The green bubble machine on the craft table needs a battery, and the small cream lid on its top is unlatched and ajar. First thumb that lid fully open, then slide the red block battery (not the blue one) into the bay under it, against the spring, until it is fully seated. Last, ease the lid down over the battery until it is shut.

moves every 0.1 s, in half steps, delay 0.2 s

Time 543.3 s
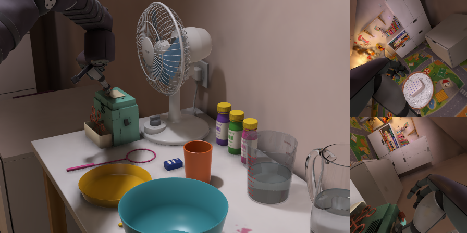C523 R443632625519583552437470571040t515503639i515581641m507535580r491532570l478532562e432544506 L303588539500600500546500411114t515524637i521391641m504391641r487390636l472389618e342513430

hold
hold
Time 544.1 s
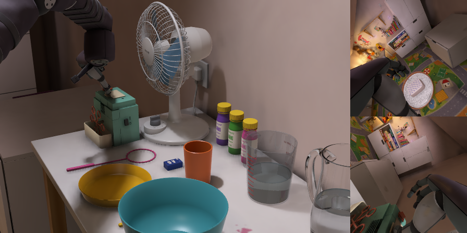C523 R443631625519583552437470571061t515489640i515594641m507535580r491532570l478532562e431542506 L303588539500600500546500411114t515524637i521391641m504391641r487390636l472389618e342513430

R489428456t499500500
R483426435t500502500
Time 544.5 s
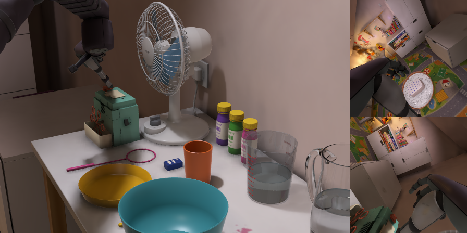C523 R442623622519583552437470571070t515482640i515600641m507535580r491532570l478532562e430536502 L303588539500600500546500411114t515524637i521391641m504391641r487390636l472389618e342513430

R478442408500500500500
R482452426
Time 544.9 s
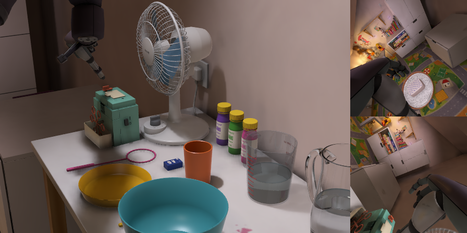C523 R438611607520583553437470571069t515484640i515600641m507535580r491532570l478532562e430521487 L303588539500600500546500411114t515524637i521391641m504391641r487390636l472389618e342513430

hold
hold
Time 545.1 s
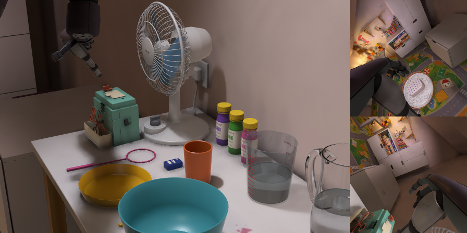C523 R438609604520583553437470571069t515484640i515600641m507535580r491532570l478532562e430519484 L303588539500600500546500411114t515524637i521391641m504391641r487390636l472389618e342513430

hold
hold
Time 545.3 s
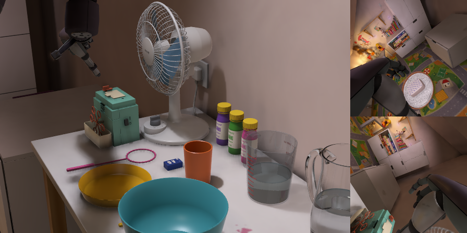C523 R437609603519583552437470571069t515484640i515600641m507535580r491532570l478532562e430519484 L303588539500600500546500411114t515524637i521391641m504391641r487390636l472389618e342513430

hold
hold
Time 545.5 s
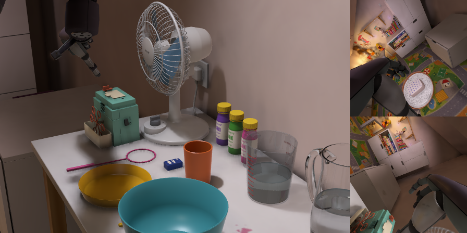C523 R437609603519583552437470571069t515484640i515600641m507535580r491532570l478532562e430519484 L303588539500600500546500411114t515524637i521391641m504391641r487390636l472389618e342513430

hold
hold
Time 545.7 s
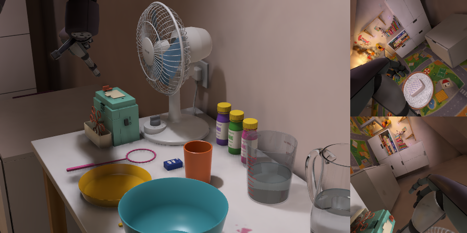C523 R437609603519583552437470571069t515484640i515600641m507535580r491532570l478532562e430519484 L303588539500600500546500411114t515524637i521391641m504391641r487390636l472389618e342513430

hold
hold
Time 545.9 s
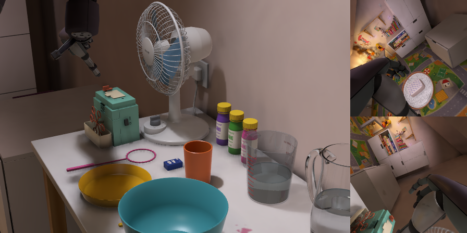C523 R437609603519583552437470571069t515484640i515600641m507535580r491532570l478532562e430519484 L303588539500600500546500411114t515524637i521391641m504391641r487390636l472389618e342513430

done
